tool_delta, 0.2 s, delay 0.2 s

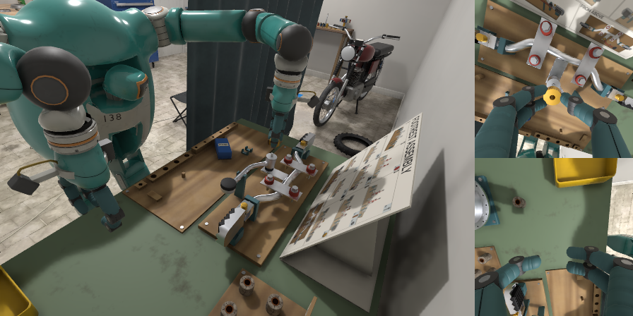R -202 352 300, 0 100 1, -80 -1 60, 34, tips 0 -26 130, 12 25 131, -12 25 130. L 130 338 581, 0 100 0, -22 0 -97, 18, tips 0 18 145, 12 -18 146, -12 -17 146. Base. Camera 1346, 5 57 82, 100 -9 0

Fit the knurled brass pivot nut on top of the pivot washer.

R500500500t500500499i500500500m500500500 L499500510501501500485t500487495i500511497m500511497 B500500500
